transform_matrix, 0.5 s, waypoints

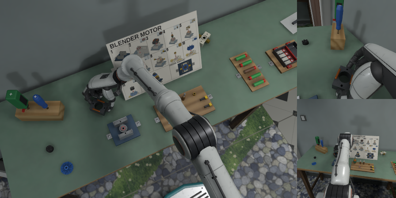R 792 179 837, -26 33 -91, 78 62 0, 44, tips 21 21 174, 21 111 171, 9 62 105, -14 57 94, -30 55 84. Base. Camera 299 199 1928, 34 -20 -92, -49 -87 0
matrix: -0.565 0.782 -0.264 0.792 0.710 0.623 0.327 0.179 0.421 -0.003 -0.907 0.837; gripper: 0.044; thumb: 0.021 0.021 0.174; index: 0.021 0.111 0.171; middle: 0.009 0.062 0.105; ring: -0.014 0.057 0.094; little: -0.030 0.055 0.084
base: 0.000 0.000 0.000

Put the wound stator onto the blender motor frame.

matrix: -0.565 0.782 -0.264 0.792 0.710 0.623 0.328 0.179 0.420 -0.002 -0.907 0.838; gripper: 0.027; thumb: 0.024 0.052 0.171; index: 0.025 0.081 0.167; middle: 0.009 0.062 0.098; ring: -0.014 0.057 0.088; little: -0.029 0.057 0.079
